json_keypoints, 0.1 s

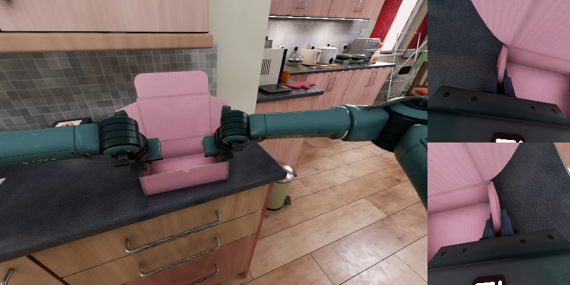R 541 -112 29, 63 4 -77, 8 -100 1, 9. L 527 108 43, 64 5 -77, 7 -100 0, 9. Base. Camera 115 -17 356, 82 -16 -55, -19 -98 0
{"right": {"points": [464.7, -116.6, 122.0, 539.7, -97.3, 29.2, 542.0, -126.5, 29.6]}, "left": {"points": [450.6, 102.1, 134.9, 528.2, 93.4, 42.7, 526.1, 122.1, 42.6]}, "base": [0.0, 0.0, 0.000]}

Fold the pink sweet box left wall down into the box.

{"right": {"points": [463.8, -117.3, 113.6, 540.4, -99.8, 22.0, 542.5, -126.1, 22.5]}, "left": {"points": [451.7, 102.3, 120.9, 529.3, 94.1, 28.6, 527.2, 121.9, 28.6]}, "base": [-0.2, -0.1, 0.000]}
